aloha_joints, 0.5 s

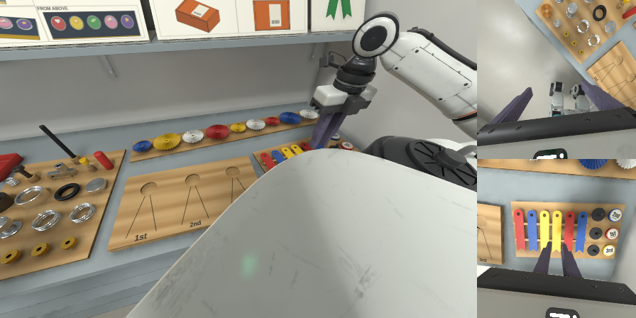R joints 100 128 -73 131 101 -111 41, 158 -500 105, 3 -2 -100, -61 -79 -1, 24. L joints 132 44 -98 103 -55 103 -101, 381 193 247, 0 0 -100, 29 -96 0, 128. Torso joints 284. Base. Head -52 46. Camera 120 -63 414, 43 -55 -72, -78 -62 0
[2.308, 0.760, -1.718, 1.801, -0.962, 1.800, -1.770, 1.00, 1.737, 2.243, -1.266, 2.286, 1.766, -1.932, 0.722, 0.19, 0.284, 0.000, 0.000, 0.000, -0.902, 0.801]

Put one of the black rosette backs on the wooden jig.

[2.311, 0.769, -1.720, 1.792, -0.964, 1.810, -1.775, 1.00, 1.589, 2.499, -1.309, 2.059, 1.687, -1.810, 0.231, 0.19, 0.281, 0.000, 0.000, 0.000, -0.901, 0.800]
